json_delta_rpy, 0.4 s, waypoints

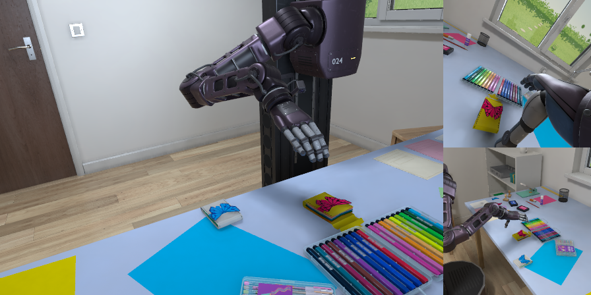R 385 -345 123, 32 13 -94, 93 -21 28, 81, tips 13 -22 97, 17 100 97, 3 101 98, -11 101 95, -23 97 79. Camera 858 -744 408, -84 36 -40, 43 90 -8

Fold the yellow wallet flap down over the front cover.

{"arm": {"position": {"x": 4.0, "y": 9.2, "z": -45.2}, "rotation": {"roll": -24.3, "pitch": 10.8, "yaw": 2.9}, "thumb": {"thumb_x": -0.1, "thumb_y": 0.2, "thumb_z": -0.4}, "index": {"index_x": 0.0, "index_y": 0.4, "index_z": 0.1}, "middle": {"middle_x": 0.0, "middle_y": 0.6, "middle_z": 0.2}, "ring": {"ring_x": 0.0, "ring_y": 0.0, "ring_z": 0.1}, "little": {"little_x": -0.7, "little_y": 1.2, "little_z": -1.3}}}
